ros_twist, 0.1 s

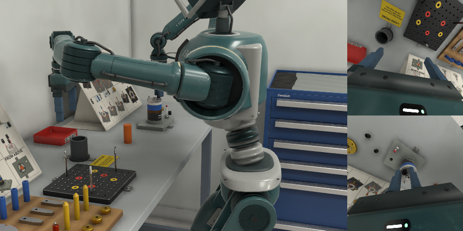R 271 -471 134, 0 0 -100, -58 82 0, 23. L 483 21 188, 0 0 -100, 0 100 0, 110. Base. Camera 28 1324 570, 10 -95 -28, -99 -10 1

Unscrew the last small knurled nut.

right_twist: {linear: {x: 0.000, y: 0.000, z: 0.000}, angular: {x: 0.00, y: 0.00, z: 0.00}}
right_gripper: {position: 0.023}
left_twist: {linear: {x: 0.000, y: 0.000, z: 0.000}, angular: {x: 0.00, y: 0.00, z: 0.00}}
left_gripper: {position: 0.110}
cmd_vel: {linear: {x: 0.000, y: 0.000}, angular: {z: 0.00}}
